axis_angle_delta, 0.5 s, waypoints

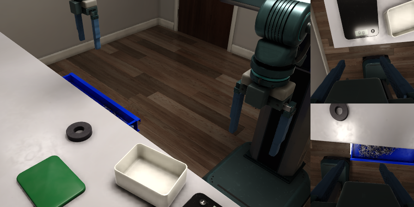R 675 -417 233, 0 0 -100, 0 -100 0, 80. L 700 197 233, 0 0 -100, 0 -100 0, 80. Camera 1141 373 634, -56 -58 -59, -72 70 0

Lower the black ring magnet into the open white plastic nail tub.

right position: 10.2 6.8 3.8; rotation: -0.04 -1.00 -0.09 32.7; gripper: 4.0
left position: -4.8 -0.2 2.5; rotation: 0.01 -1.00 0.04 26.6
